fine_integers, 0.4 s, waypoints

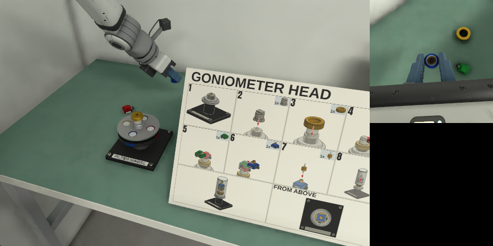R 744 -175 118, 52 -39 -76, -59 -81 1, 24. Base. Camera 54 -404 527, 75 21 -63, 27 -96 0
74372,-17516,11828,26164,-8524,9710,2358,0,0,0

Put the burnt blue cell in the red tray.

74377,-17517,11865,26165,-8522,9711,27,2312,0,0
